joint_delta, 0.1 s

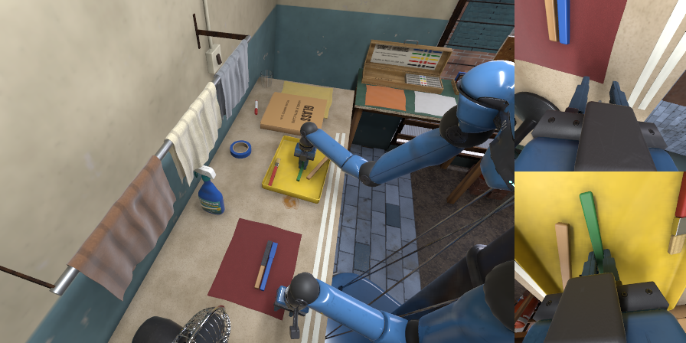R joints 35 20 78 0 -98 -119, 475 -487 857, 0 0 -100, 100 -9 0, 15. L joints -5 -4 115 -1 -101 -87, 438 186 897, 17 0 -98, -98 3 -17, 40. Torso joints 736. Base. Camera 449 448 1845, 18 -64 -75, -97 -26 -1

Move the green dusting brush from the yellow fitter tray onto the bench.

R499500505499495500485 B500500500
